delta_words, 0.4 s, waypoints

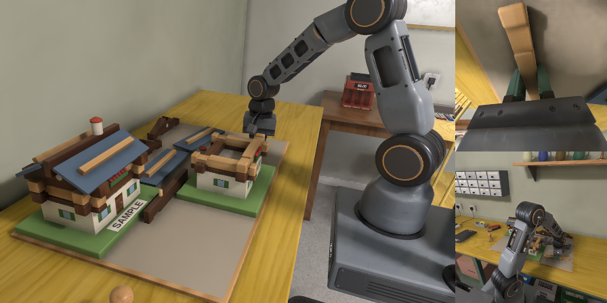R 114 413 890, -1 100 0, -99 -1 14, 24. Base. Camera 1289, 2 44 90, 100 -6 0

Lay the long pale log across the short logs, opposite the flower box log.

R up 5 close 23
